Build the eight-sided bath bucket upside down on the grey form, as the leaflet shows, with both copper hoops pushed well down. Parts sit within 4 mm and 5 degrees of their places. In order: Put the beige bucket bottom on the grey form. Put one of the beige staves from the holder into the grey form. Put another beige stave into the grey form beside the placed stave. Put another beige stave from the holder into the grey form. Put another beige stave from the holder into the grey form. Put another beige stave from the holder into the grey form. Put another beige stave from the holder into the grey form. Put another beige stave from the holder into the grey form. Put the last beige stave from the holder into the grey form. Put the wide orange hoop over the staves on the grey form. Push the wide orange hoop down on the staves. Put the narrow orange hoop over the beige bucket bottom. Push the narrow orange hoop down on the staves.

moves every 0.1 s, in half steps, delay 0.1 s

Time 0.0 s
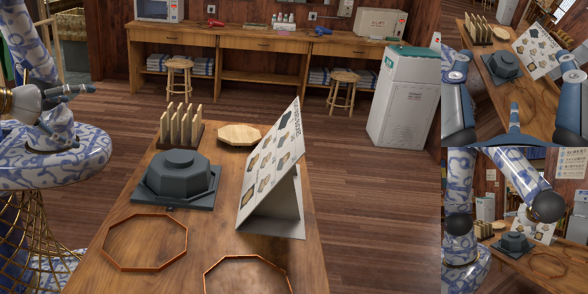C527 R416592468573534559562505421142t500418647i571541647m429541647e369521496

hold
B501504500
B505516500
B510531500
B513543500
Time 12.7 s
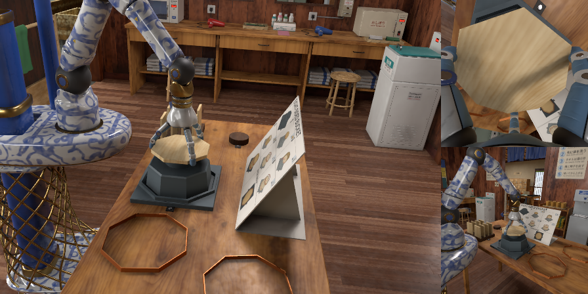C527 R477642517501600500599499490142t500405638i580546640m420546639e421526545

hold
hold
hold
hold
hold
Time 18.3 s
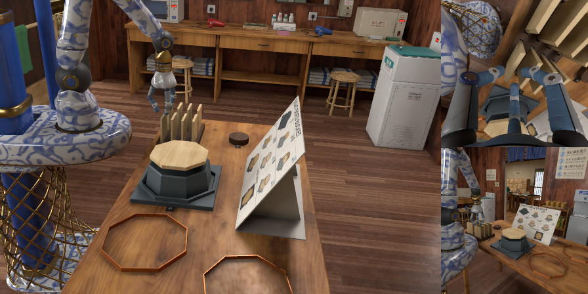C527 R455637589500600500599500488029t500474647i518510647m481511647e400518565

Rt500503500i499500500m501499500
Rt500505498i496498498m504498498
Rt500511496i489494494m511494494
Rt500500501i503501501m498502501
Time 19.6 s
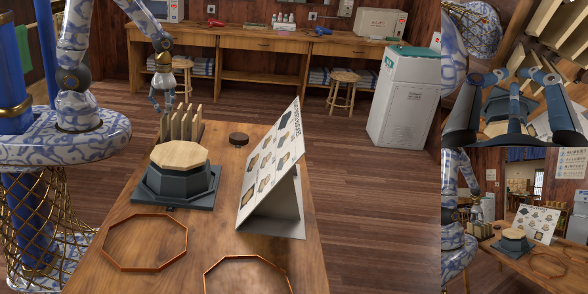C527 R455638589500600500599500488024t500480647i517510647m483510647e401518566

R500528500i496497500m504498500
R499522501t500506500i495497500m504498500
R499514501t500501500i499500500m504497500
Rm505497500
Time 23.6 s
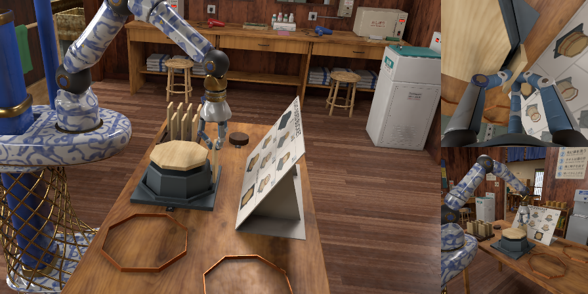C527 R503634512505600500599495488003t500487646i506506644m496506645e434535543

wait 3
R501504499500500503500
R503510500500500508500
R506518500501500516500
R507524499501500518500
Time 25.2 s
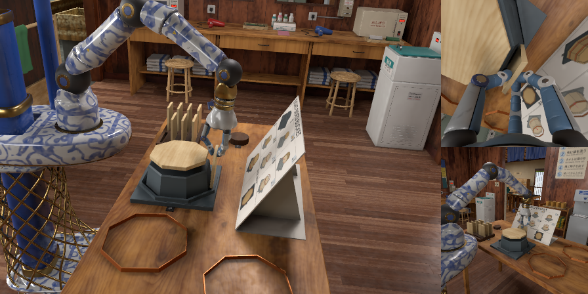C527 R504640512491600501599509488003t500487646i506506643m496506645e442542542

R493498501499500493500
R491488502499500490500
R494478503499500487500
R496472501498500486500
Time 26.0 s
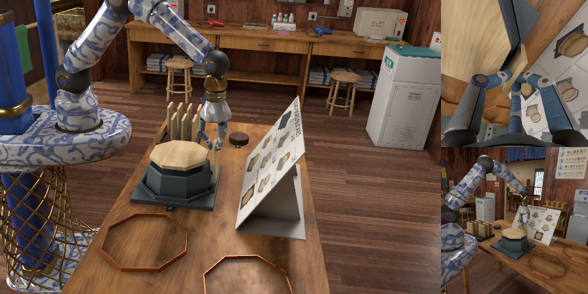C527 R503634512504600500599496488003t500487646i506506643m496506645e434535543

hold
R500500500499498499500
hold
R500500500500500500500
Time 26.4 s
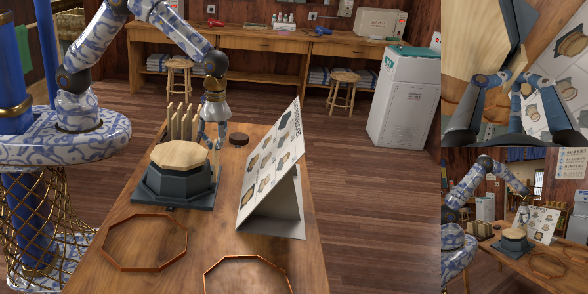C527 R503634512505600499599495489003t500487646i506506643m496506645e434534543

hold
hold
R500504500501500504500
R503510500501502510500
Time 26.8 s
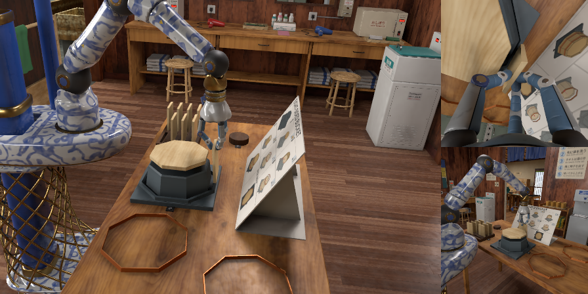C527 R503634512505600500599495489003t500487646i506506643m496506645e434534543

R506520500502502517500
R506524500500502521500
R506524500501502516500
R506520500500500508500
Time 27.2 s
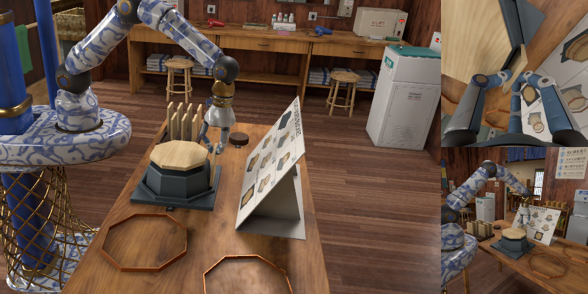C527 R504638512492600500599508487003t500487646i506506643m496506645e440540542

R501514499
R500508500501500501500
R500504500
hold
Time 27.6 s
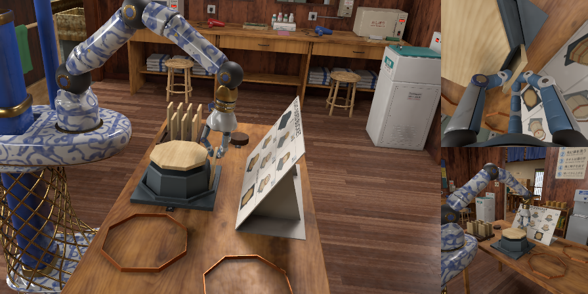C527 R504641512489599501599511487003t500487646i506506643m496506645e443543542

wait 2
Rt500513493i488491491m514490490
Rt500501500i499500500m501500500
Rt500499500i501500500m499500500
Rt500499500i501500500m499500500
Rt500499499i501500499m499500499
Rt500498499i502501499m498501499
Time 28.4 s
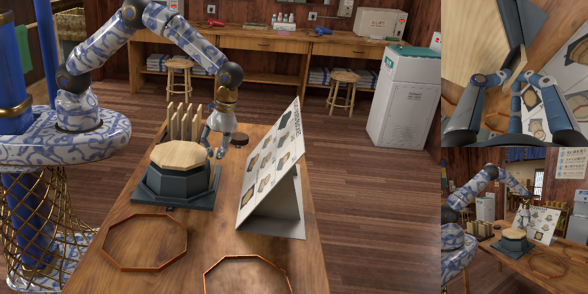C527 R504641512490599501599511487008t500484647i508508644m494508646e443543542

Rt500497499m498501499
hold
Rt500499500i502501501m495502501
Ri504501502m494501501
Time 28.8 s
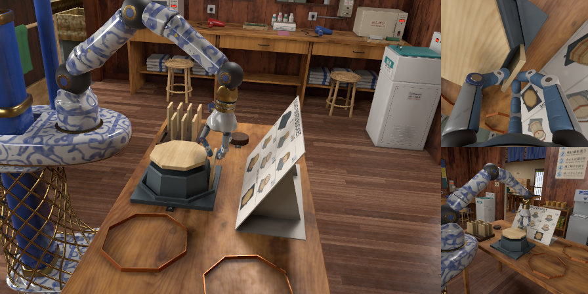C527 R504641512490599501599510487013t500481646i509508643m492509645e443543542

R497496500i505501503m494501502
R493490501i505500502m496500501
R486488502
R480492502m498500500
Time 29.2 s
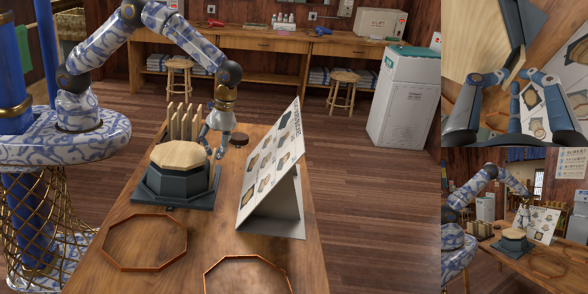C527 R503640512490599501599510487019t500482646i515509646m485510646e443543542

R480496502
R482498501
R487494501
R493486501
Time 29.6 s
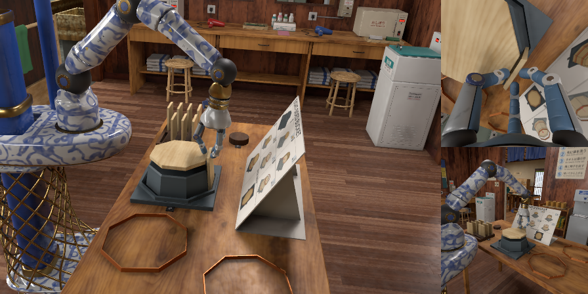C527 R499639513490599501599510487021t500482646i516509646m484510646e440540543

R494478511
R486474529
R475476555499500499500t500498500i502501500m499500500
R462486583500500497500
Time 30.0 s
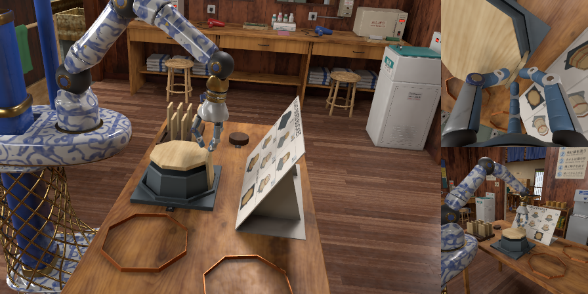C527 R497635517490599501599510487021t500482646i516509646m484510646e437536545

R451496604500500497500
R447500611500500497500
R448502612502500496500
R448502612502500496500
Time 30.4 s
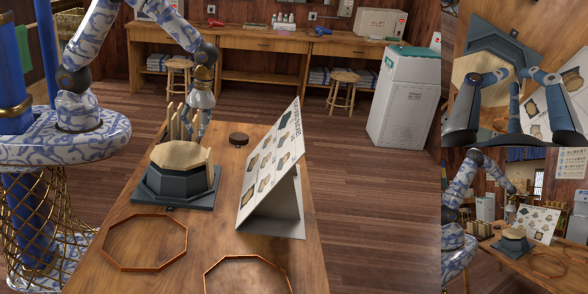C527 R487634539493600500599507487024t500480646i517510646m483510646e426527554

R448502612502498496500
R448500612500498497500
R448500610500500497500
R448502610502500496500
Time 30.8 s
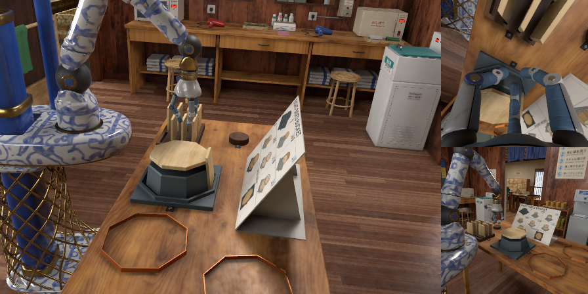C527 R476634563497600500599503488024t500480646i517510646m483510646e415522561

R450504605502500496500
R454506598
R465508575501500499500
R481510544
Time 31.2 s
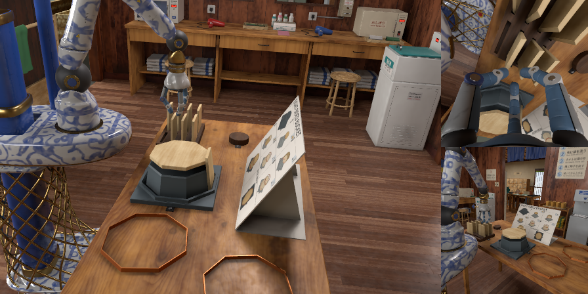C527 R466635584499600500599501488024t500480646i517510646m483510646e407519566

R492508518
R498504507
hold
R500500500
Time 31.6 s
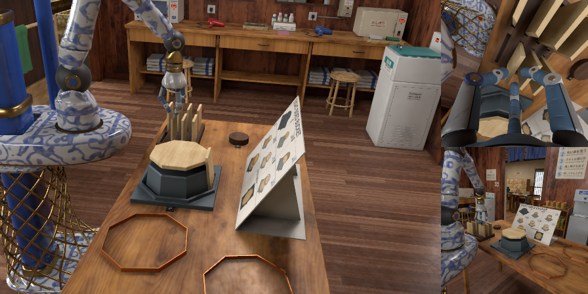C527 R464636588500600500599500488024t500480646i517510646m483510646e407519568

hold
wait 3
R501504499
R501510499
R501520499499498499500
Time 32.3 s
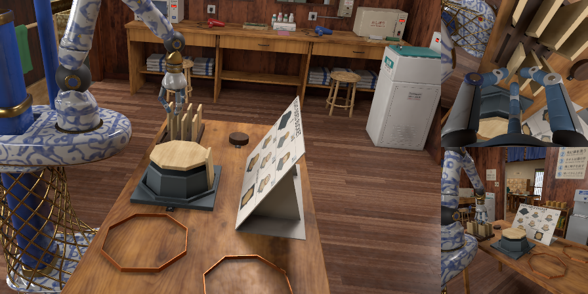C527 R465637588500600500599500488024t500480646i517510646m483510646e407519568

R500524500t500502500i498499500m502499500
R499524499t500504500i496498500m504498500
R499520499
R501514499t500504500i496498500m504498500
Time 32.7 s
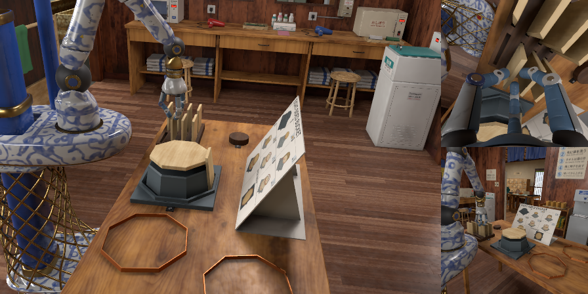C527 R464642588500600500599500489019t500482646i515509646m485508646e410520569

R500508500t500504500i496498500m504498500
R500504500t500504500i496498500m504498500
Rt500499500i496497500m499500500
Ri496497500
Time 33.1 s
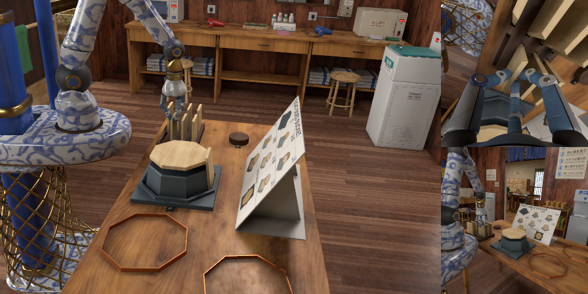C527 R465644588500600500599500489012t500485647i511508647m489507647e412521569

Ri495496500
Ri495496499
Ri495496499
Rt500510496i489492492m511493494
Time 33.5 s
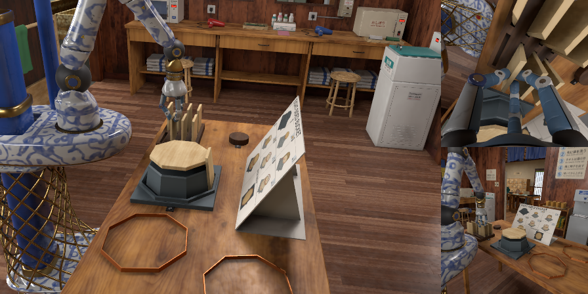C527 R465644588500600500599500489012t500483647i507505647m487508647e412521569

Rt500519490i479487482m522487485
Rt500526485i472482474m528484478
Rt500524485i475483476
Ri475483477
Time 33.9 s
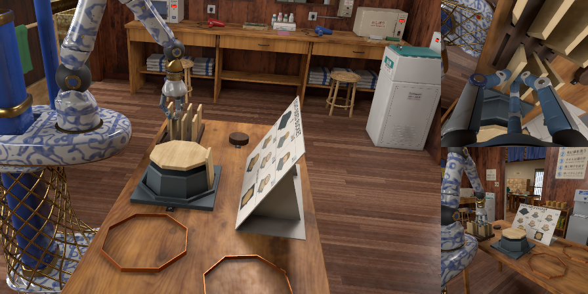C527 R465644588500600500599500489003t500485646i503504645m493505644e412521569

Ri475483476
Rt500523486
R500498500
R500490500
R500478500
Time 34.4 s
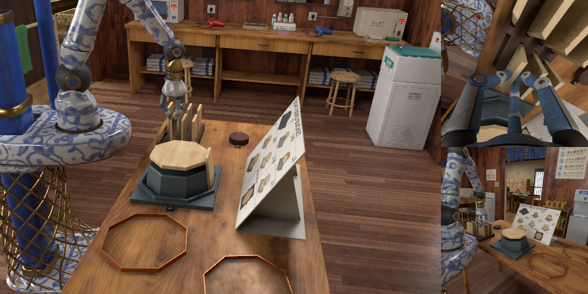C527 R465644588500600500599500489003t500486645i503505645m493505644e412521569

R500450500
R500420500
R500396497500498500500
R505386490500496500500
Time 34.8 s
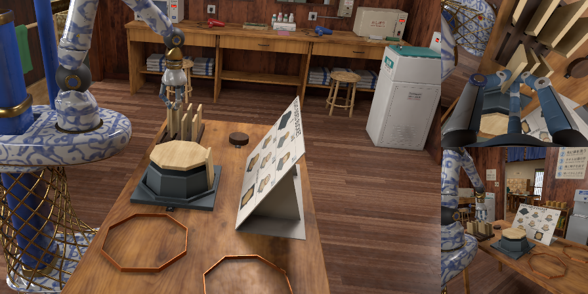C527 R465631588501600500599499489003t500486645i503505645m493505644e405519567

R520404468500486500500
R537430442500476500500
R553460416500466500500
R566480397499458499500
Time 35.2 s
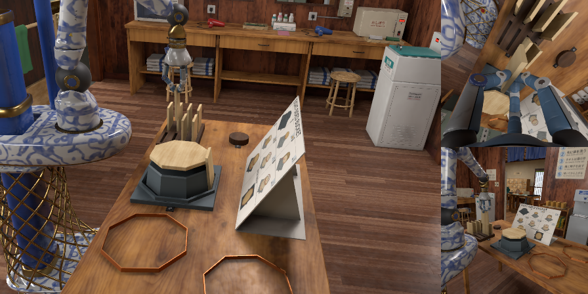C527 R470613579501600501600499502003t500486645i503505645m493505644e396517564

R570490390499454499500
R572492389500454497500
R572492389500454497500
R572492389499454496500
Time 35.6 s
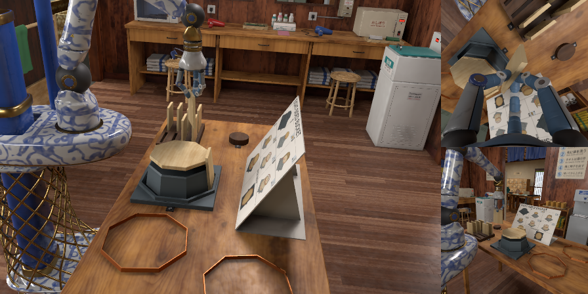C527 R485610556502600502594497534003t500486645i503505645m493505644e405519561

R564504398499458496500
R552520412499464496500
R532554441500476497500
R514584465500488497500
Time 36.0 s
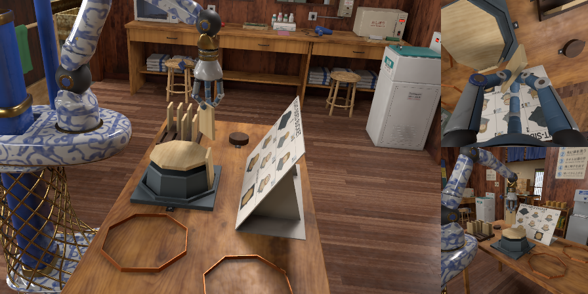C527 R497613536503600503580496560003t500486645i503505645m493505644e419524555

R502594485500496497500
R496586493
R496560498
R497534500499500499500
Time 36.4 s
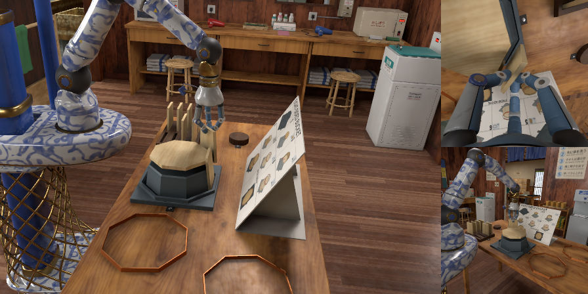C527 R497631532504600504578495562003t500486645i503505645m493505644e426528552

hold
hold
R500500500
hold
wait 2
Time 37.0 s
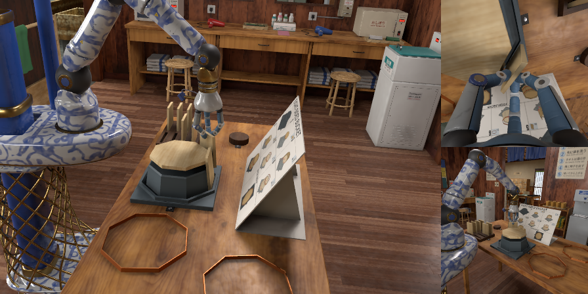C527 R497634533504600503578494562003t500486645i503505645m493505644e428529551

hold
R501504501497500503500
R503510503494498505500
R505520506490496509500
R505526506487496512500
R505524506491496511500
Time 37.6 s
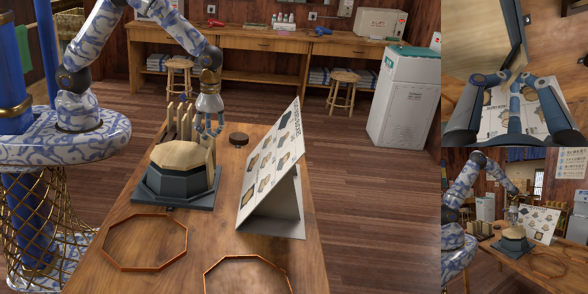C527 R498636533500600499577500564003t500486645i503505645m493505644e431530553

R504520504495498507500
R501516501497500503500
R501510501
hold
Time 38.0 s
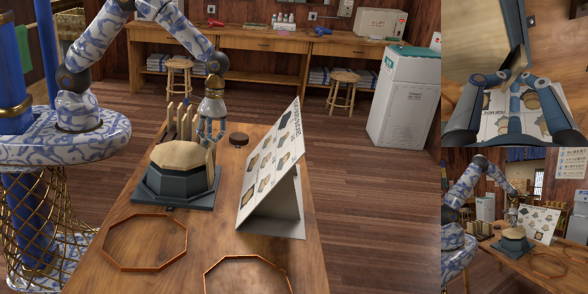C527 R498641534495600494576508565003t500486645i503505645m493505644e435533555

R500500500
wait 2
Rt500512494i486490490m513492492
Rt500499500i499500500m501500500
Ri501500500m499500500
Rt500499499i501501499m499501499
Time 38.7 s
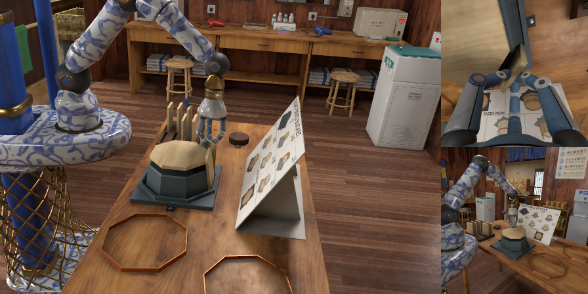C527 R498642534495600494576508564005t500484646i504505646m492505644e435534555

Rt500499499i501501499m499501499
Rt500498499i502501499m498501499
hold
Rm499500500
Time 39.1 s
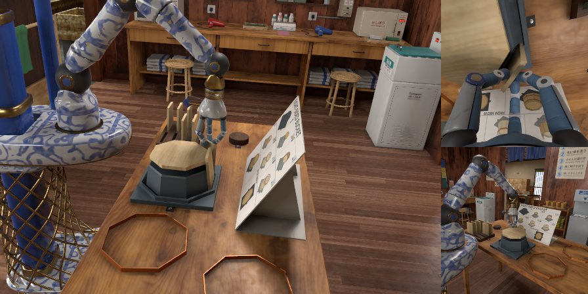C527 R498641534495600494576508564010t500482645i506507645m490507644e435534555

R497496497t500500501i506502501m498501502
R492490494t500501501i508503501m496502502
R486488491t500501501i507502501m496502502
R484490488i505501501
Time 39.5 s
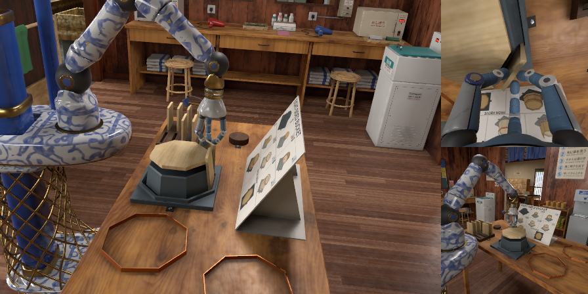C527 R498641533495600494576508564015t500481646i511508645m488508645e435533554

R485494487m498501501
R485498487
R489496491m499500501
R494486497
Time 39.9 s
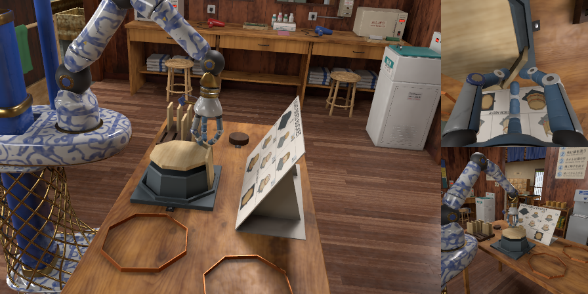C527 R495639531495600494576507564020t500482646i515509646m485509646e432531554

R494478511500506500500
R489472532500514500500
R479478563501526499500t500498501i502501501m498501500
R469488593503538497500
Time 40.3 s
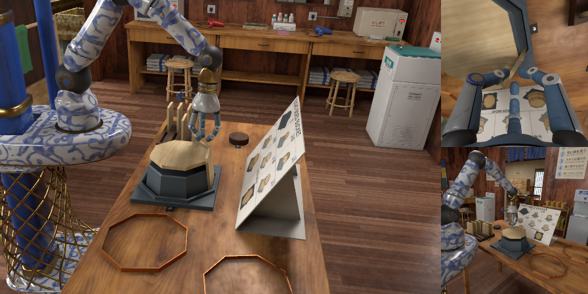C527 R493635533495600494579507561020t500482646i515509646m484509647e429529555

R461498614503546497500t500498500i502501500
R458502620503548497500
R456502621504550496500
R458502623503552494500
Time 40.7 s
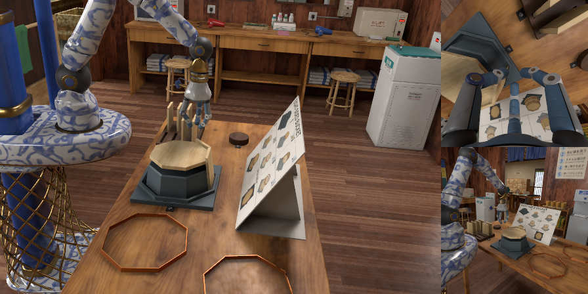C527 R485634556496600497594505534024t500480647i517510647m483510647e421524563

R459504616502548496500
R464508606503544497500
R472510579503534497500
R482510549501522499500
